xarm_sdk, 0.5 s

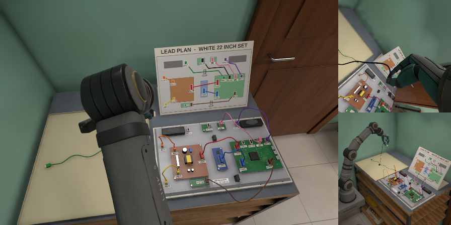R 521 37 1234, 2 -23 -97, 100 -2 3, 6, tips 13 26 104, 13 51 105, 5 38 53. Base. Camera 243 24 1601, 58 -7 -81, -12 -99 0
arm.set_servo_cartesian([521.3, 37.4, 1233.6, 178.5, 13.3, 88.4])
arm.set_gripper_position(63)
arm.move_thumb(13.1, 25.7, 104.5)
arm.move_index(13.0, 50.9, 105.4)
arm.move_middle(5.3, 37.7, 53.1)
base.move(0.0, 0.0, 0.0)

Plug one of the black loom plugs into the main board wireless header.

arm.set_servo_cartesian([521.5, 35.5, 1233.6, 178.5, 13.3, 88.4])
arm.set_gripper_position(0)
arm.move_thumb(14.0, 38.6, 100.5)
arm.move_index(14.7, 37.9, 101.5)
arm.move_middle(5.3, 37.8, 53.1)
base.move(12.5, -111.8, 0.0)
